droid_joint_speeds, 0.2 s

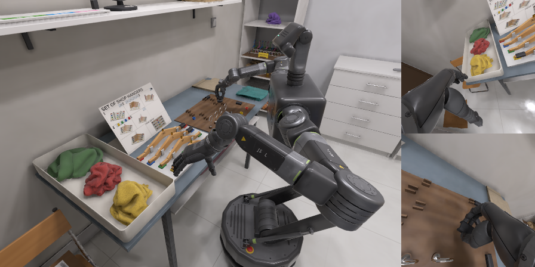R joints 94 103 -104 112 49 -57 67, 358 -574 118, 1 0 -100, 74 -67 1, 21, tips 15 28 124, 24 64 125, 6 64 125, -10 42 56, -22 41 51. L joints 65 101 -41 131 86 -70 36, 354 381 295, 0 0 -100, -100 0 0, 96, tips 15 12 123, 21 -106 124, 4 -106 125, -13 -107 122, -28 -104 102. Torso joints 252. Base. Camera 250 896 806, 14 -81 -57, -99 -17 0

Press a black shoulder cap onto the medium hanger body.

[-0.08, -0.28, 0.08, 0.45, -0.21, -0.37, 0.47, 0.93, 0.000, 0.000, 0.000, 0.000, 0.000, 0.000, 0.000, 0.000, 0.000, 0.000, 0.000, 0.000, 0.000, 0.000, 0.000, 0.00, 0.00, 0.00, 0.00, 0.00, 0.00, 0.00, 0.00, 0.000, 0.000, 0.000, 0.000, 0.000, 0.000, 0.000, 0.000, 0.000, 0.000, 0.000, 0.000, 0.000, 0.000, 0.000, 0.000, 0.000, 0.000, 0.00]
